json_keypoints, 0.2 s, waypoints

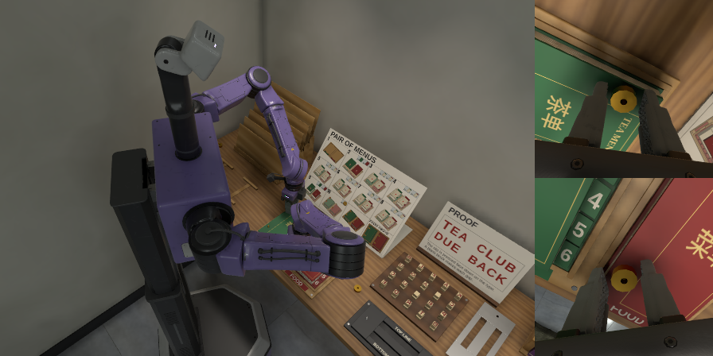R 358 -69 53, 0 0 -100, 95 -32 0, 34. L 389 132 53, 0 0 -100, 72 70 0, 34. Base. Camera 67 -757 1177, 17 68 -72, 97 -24 0
{"right": {"points": [357.8, -69.4, 172.9, 331.8, -60.8, 52.9, 383.5, -78.0, 52.8]}, "left": {"points": [388.2, 131.5, 173.4, 407.8, 150.4, 53.5, 369.4, 113.0, 53.3]}, "base": [0.0, 0.0, 0.000]}

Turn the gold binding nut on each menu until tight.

{"right": {"points": [358.0, -69.8, 172.8, 331.9, -77.8, 52.8, 384.0, -61.6, 52.8]}, "left": {"points": [387.6, 131.6, 173.2, 392.3, 158.4, 53.3, 383.3, 105.6, 53.1]}, "base": [0.0, -0.1, 0.000]}
